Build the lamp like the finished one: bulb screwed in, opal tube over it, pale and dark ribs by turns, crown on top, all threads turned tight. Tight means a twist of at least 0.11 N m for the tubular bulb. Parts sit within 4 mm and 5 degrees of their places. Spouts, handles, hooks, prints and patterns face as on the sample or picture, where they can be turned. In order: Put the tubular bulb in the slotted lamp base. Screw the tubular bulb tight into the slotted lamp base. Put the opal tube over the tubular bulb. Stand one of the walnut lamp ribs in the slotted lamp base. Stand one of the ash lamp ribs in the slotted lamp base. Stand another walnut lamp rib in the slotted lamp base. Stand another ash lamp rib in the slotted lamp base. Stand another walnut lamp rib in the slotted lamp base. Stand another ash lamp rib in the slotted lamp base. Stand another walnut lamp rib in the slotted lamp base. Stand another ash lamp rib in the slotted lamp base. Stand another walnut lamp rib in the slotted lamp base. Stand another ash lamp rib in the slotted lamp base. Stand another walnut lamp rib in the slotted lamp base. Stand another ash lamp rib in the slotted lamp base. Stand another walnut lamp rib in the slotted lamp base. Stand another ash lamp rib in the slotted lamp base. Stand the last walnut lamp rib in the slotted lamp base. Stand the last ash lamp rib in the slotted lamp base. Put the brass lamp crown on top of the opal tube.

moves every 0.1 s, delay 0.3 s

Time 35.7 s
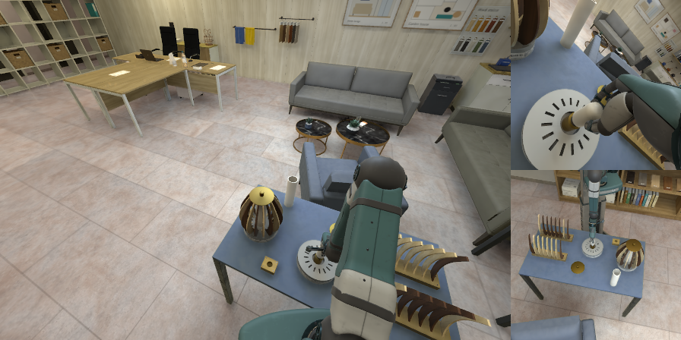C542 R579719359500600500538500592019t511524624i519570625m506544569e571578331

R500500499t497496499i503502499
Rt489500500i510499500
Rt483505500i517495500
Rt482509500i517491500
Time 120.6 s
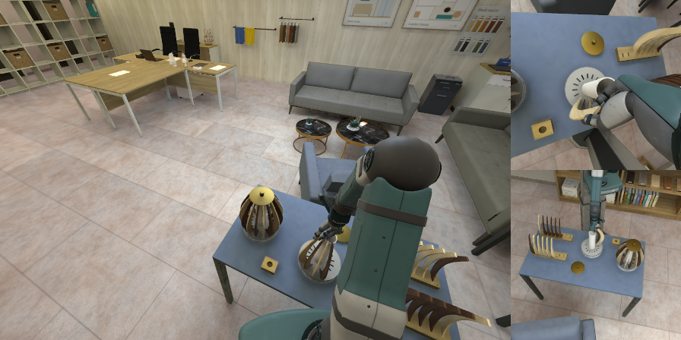C542 R567689357441580488578560516004t516533624i516562625m505540564e561554312

R500497500t500497500i500503500
R501495500t500495500i500504500
R503493501t500493500i500505500m500501505
R504490501500501500500i500503500m501502507
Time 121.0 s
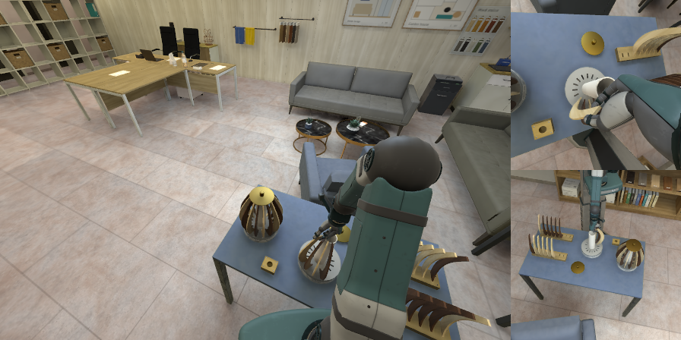C542 R567689357441580488578560516006t516531624i515564625m505540564e561554312

R507483500500502500500t499497500m501502507
R511476498500504500500m500502505
R513475492500508500500m500501504
R515480483500513500500m500500502
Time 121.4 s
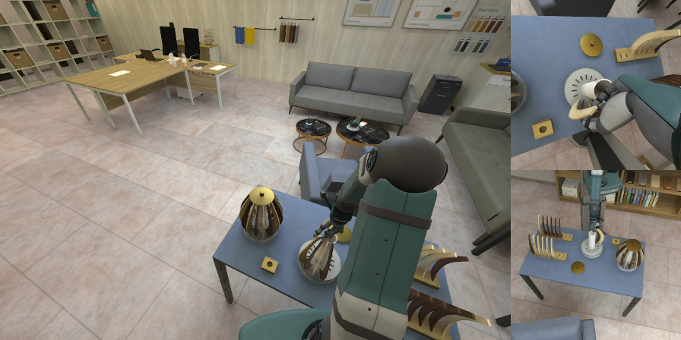C542 R568685357441580489579560515015t516525624i515569625m506542569e561552310

R516488472500519500500m500501502
R517495461499526500500
R520498451499533500500
R523499444500540500500
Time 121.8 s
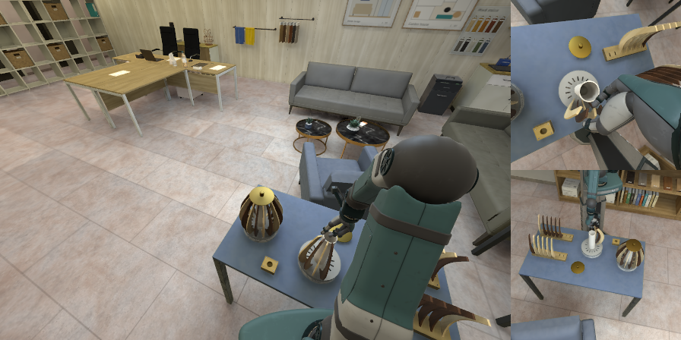C542 R574676352440580498580560504016t515524624i515569625m506543573e561547302

R528500441500545500500
R532501442500548500500
R537501448500549501500
R541501455500549501500
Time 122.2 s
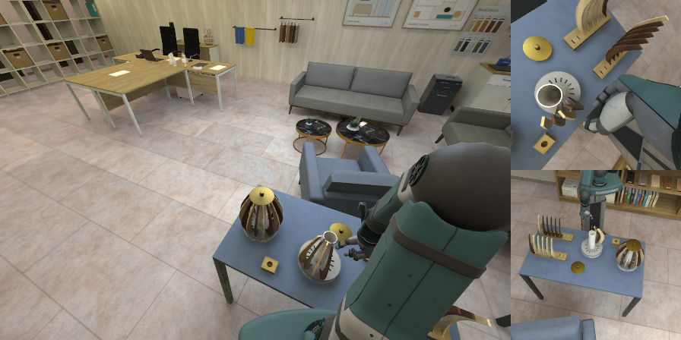C542 R583675333447580528571560464017t515524624i515569625m506543574e561541289

R547504462500549501500
R552509470500547500500
R557516479500542500500
R559522488500537500500
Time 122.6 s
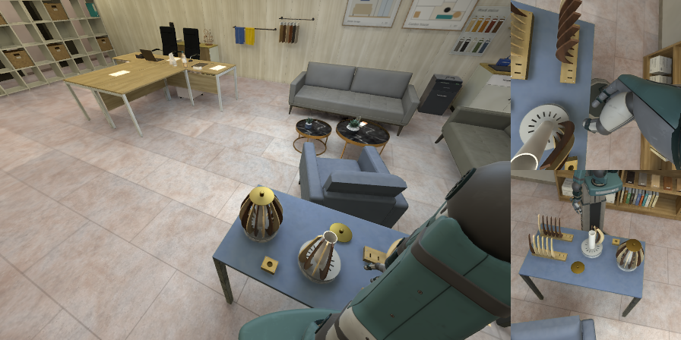C542 R601675313477580556531560426017t515524624i515569625m506543574e564539278

R556528496500531500500
R550531502500524500500
R540529505500517500500
R529525505500512499500
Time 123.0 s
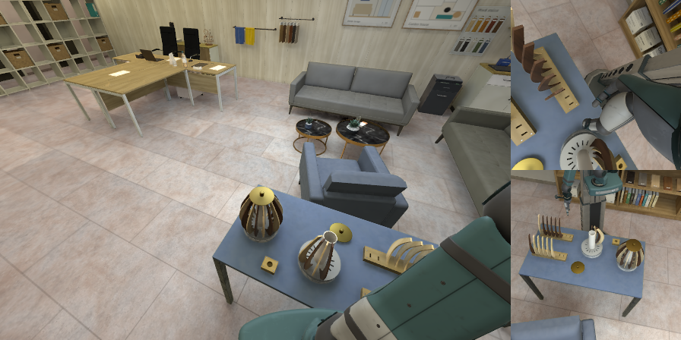C542 R625682305511580559485560422017t515524624i515569625m506543574e578544279

R517517504500507499500
R508510503
R503504502
hold
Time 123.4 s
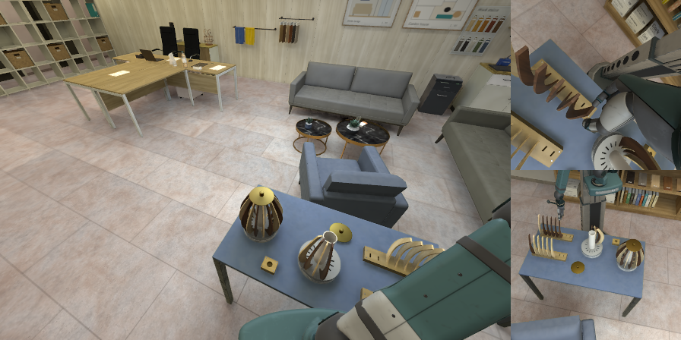C542 R640694306524580555467560427017t515524624i515569625m506543574e594556284

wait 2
Rt500504500i500496500
hold
Rt500504500
Rt500504500i500496500
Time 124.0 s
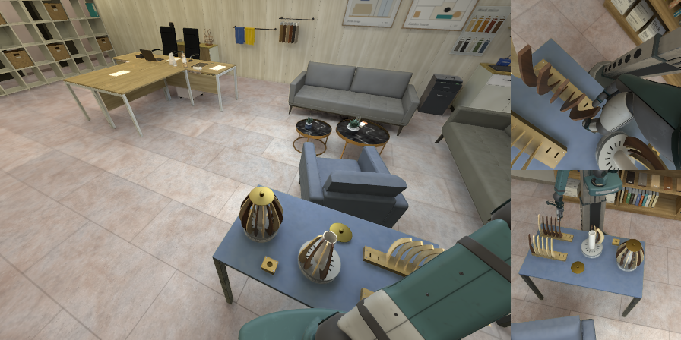C542 R642695307525580555466560428017t515525624i515569625m506543574e597558285

Ri500496500
Rt500503500i500496500
Rt500504500i500496500
Rt500503499i500497499
Rt501508497i501492497m500500497
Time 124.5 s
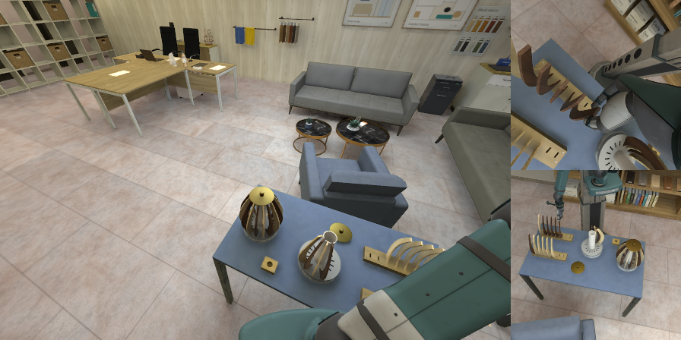C542 R642695307525580555466560428009t515530624i516564625m506544574e597558285

Rt501512496i502488496
R500499500m500500497
R500497500m500500497
R500494500m500500497
R500489500t501512497m500500497
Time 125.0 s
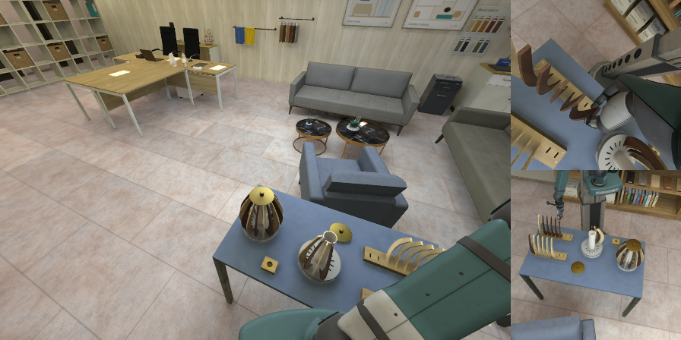C542 R642695307525580555466560427006t515532624i516561625m506544572e597558285

R500485500m500500497
R500483500
R498478502500499500500m500500497
R494471504500497500500
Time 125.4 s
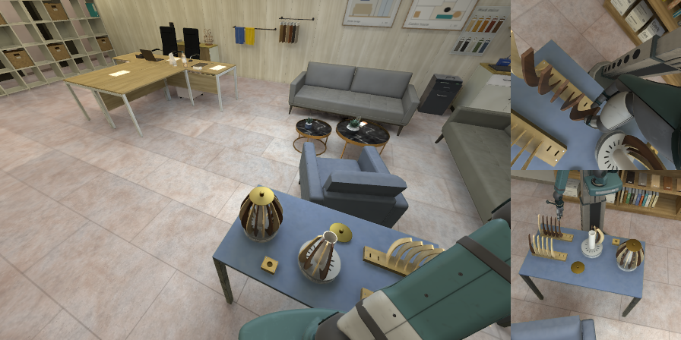C542 R642692307525580555466560428006t515532624i516561625m506544568e595557284

R488461509500492500500m500500497
R479450514500487500500
R470440522500480500500
R461434528500474500500m500501499
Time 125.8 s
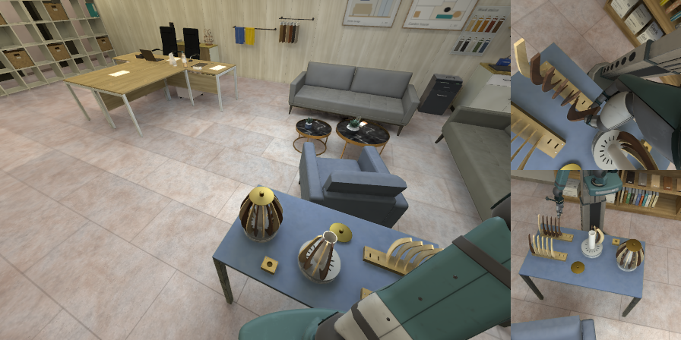C542 R640682308524580555469560427006t515532624i516562625m506544565e588551282

R455430534500468500500
R449429538500463500500
R446429541500460501500
R445430542499458501500
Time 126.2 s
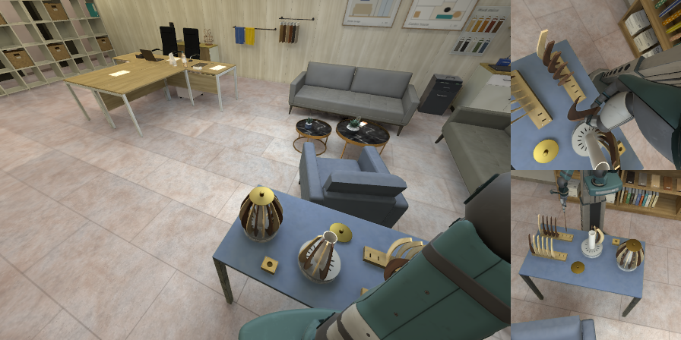C542 R626656318506580560493560421006t515532624i516562625m506545563e568540276

R446438543499458500500
R446449544500458500500
R446467544500458500500
R447486543500459500500
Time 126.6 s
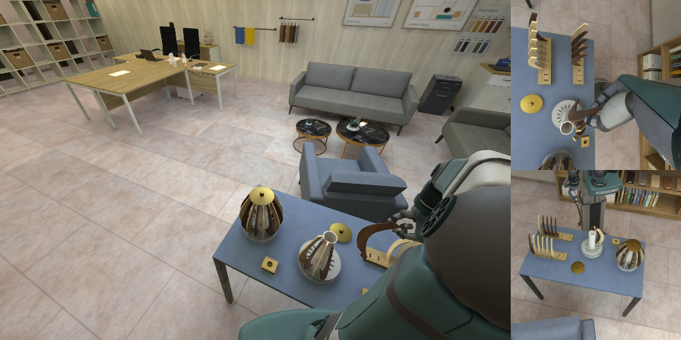C542 R603627335472580553537560429006t515532624i516562625m506545563e548535266

R453507540500463500500
R460526535500468500500
R469543528500475500500
R479556521500483500500
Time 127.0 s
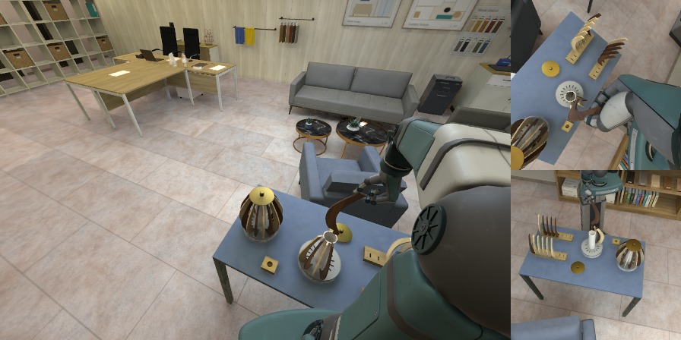C542 R579615352447580529570560461006t515532624i516562625m506545563e545535266

R490564513501490500500
R499569505
R504570501
R506568499500501500500
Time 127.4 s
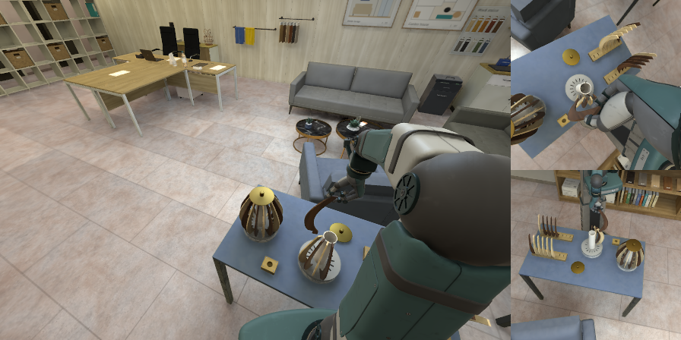C542 R567634361441580510578560485006t515532624i516562625m506545563e549537278

R506561499500502500500
R505552499
R504543498501502500500
R504534498
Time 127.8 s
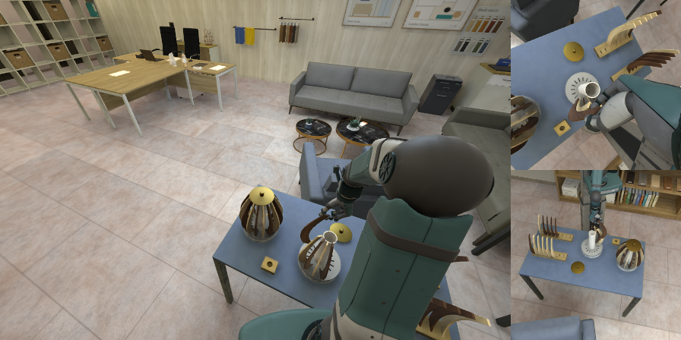C542 R569662362440580509579560486006t515532624i516562625m506545563e554542294

R503524499
R502515500
R501508500
R500503500
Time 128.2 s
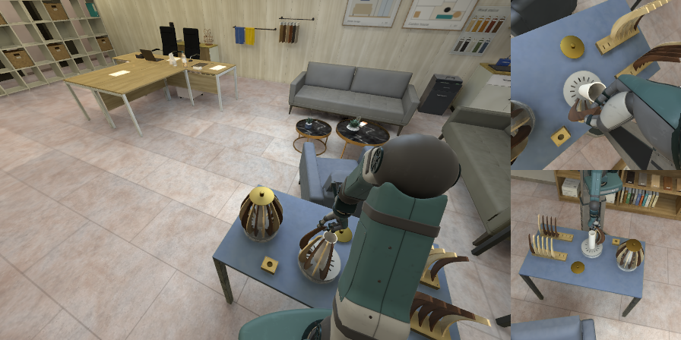C542 R570679361441580511578560485006t515532624i516562625m506545563e559548305

hold
R500500500500501500500
hold
R500500500500500500500
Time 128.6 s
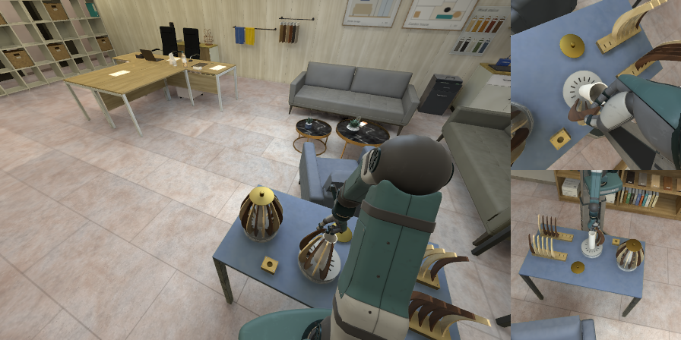C542 R571682361441580511578560485006t515532624i516562625m506545563e560551308

Rm499497499
hold
Rm499498500
Rm500498501
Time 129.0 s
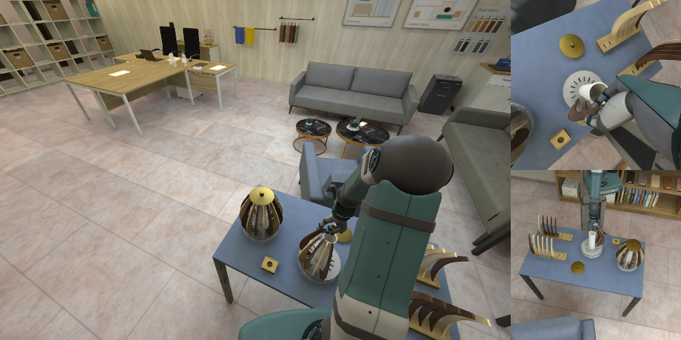C542 R571682361441580512578560485006t515532624i516562625m506545563e560551308

hold
hold
hold
hold
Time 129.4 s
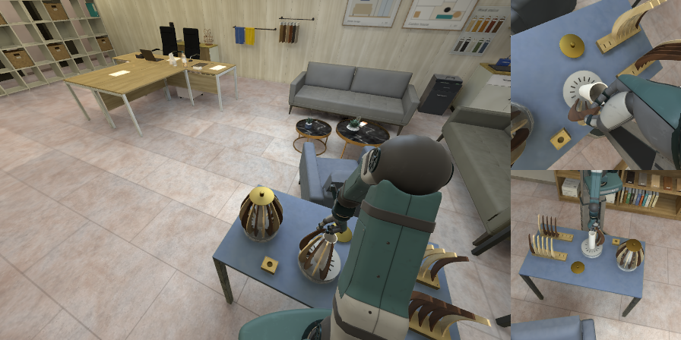C542 R571682361441580512578560485004t515532624i516562625m506541563e560551308

hold
hold
hold
hold
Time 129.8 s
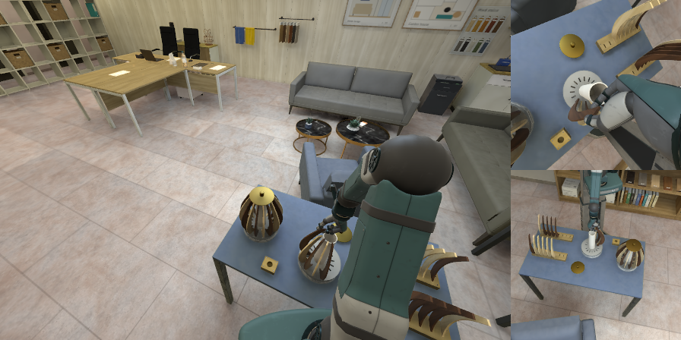C542 R571682361441580512578560485004t515532624i516562625m506541563e560551308

hold
hold
R499501499
R499502499
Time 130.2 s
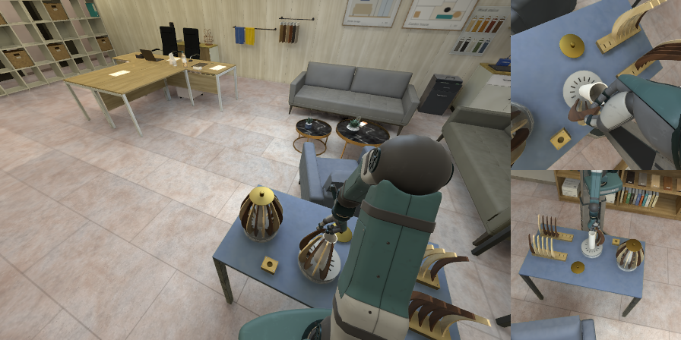C542 R571682361441580512578560485004t515532624i516562625m506541563e560551308

R499503500
R499503500500501500500
R499503500
R499503500
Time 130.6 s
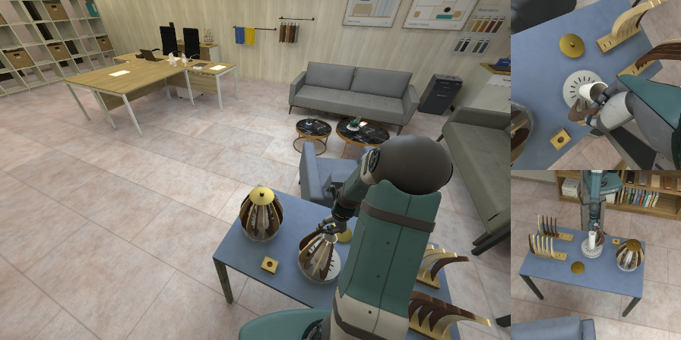C542 R570683361441580512578560485004t515532624i516562625m506541563e560551308

R499503500
R499503500
R500502499
R501501499
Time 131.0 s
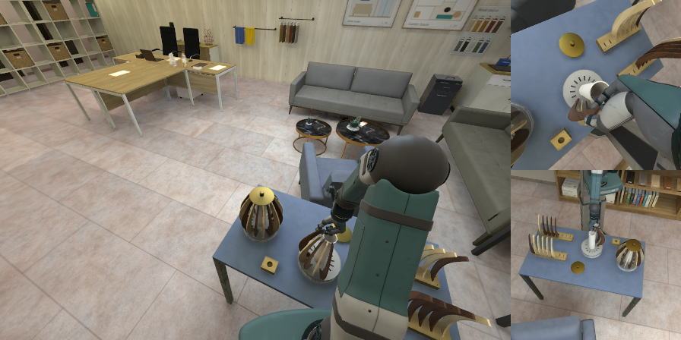C542 R570684361441580512578560484004t515532624i516562625m506541563e560551309

R501501500
R501502500
R500502500
R500503500
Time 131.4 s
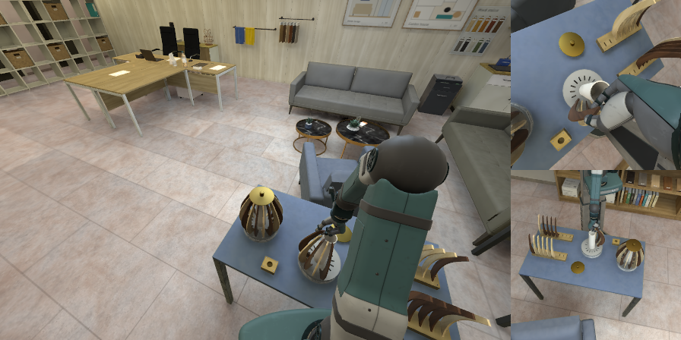C542 R570685361441580512578560484004t515532624i516562625m506541563e561552310

R499503500
R498504500
R497504501
R496503501
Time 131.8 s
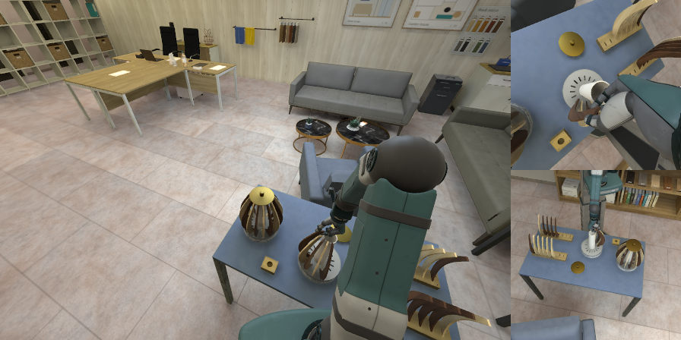C542 R570686361441580512578560484004t515532624i516562625m506541563e561552310

R496503501
R497504501
R498505502500499500500
R498504503
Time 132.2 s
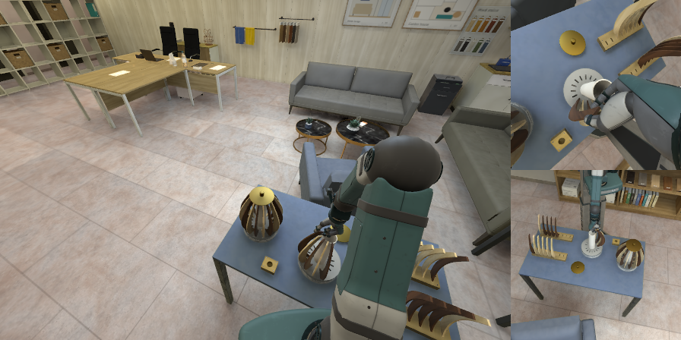C542 R569687361441580512578560484004t515532624i516562625m506541563e561553312

hold
hold
hold
Rt501506498i501494498
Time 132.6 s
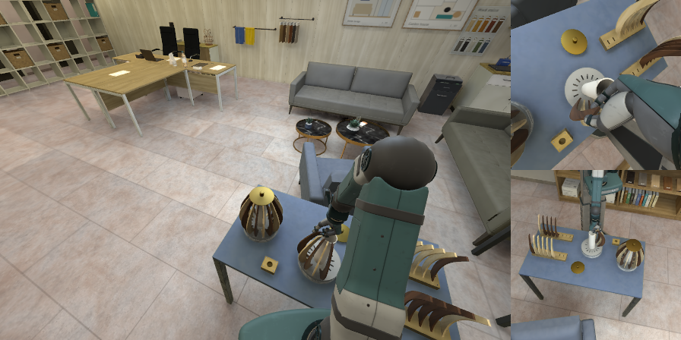C542 R568689362441580511578560485004t515532624i516562625m506541563e560554313

R500498500t500501500i500499500
R501496500t500498500i500502500
R501495499t500496500i500504500
R502493499500501500500t500495500i500504500
R505490499500502500500m500500501
